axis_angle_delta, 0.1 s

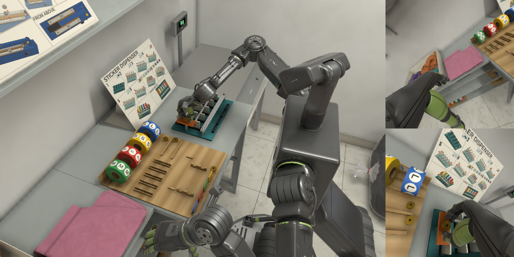R 506 -228 867, -1 -1 -100, 89 -46 -1, 28, tips 15 27 124, 24 70 125, 7 69 125, -10 40 66, -21 39 59. L 311 440 1020, -1 0 -100, -100 0 1, 96, tips 15 12 123, 21 -106 124, 4 -106 125, -13 -107 122, -28 -104 102. Base. Camera 147 783 1792, 23 -70 -68, -95 -31 0

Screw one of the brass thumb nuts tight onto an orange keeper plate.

right position: -0.2 0.0 0.0; rotation: 0.00 0.00 1.00 24.5; gripper: 2.4; thumb: 0.0 0.3 0.0; index: 0.0 -0.5 0.0; middle: 0.0 -0.5 0.0; ring: 0.0 0.0 0.1; little: 0.0 0.0 -0.1
left position: -0.1 0.0 0.0; rotation: -0.24 0.97 0.06 0.1
base: 0.0 0.0 0.0
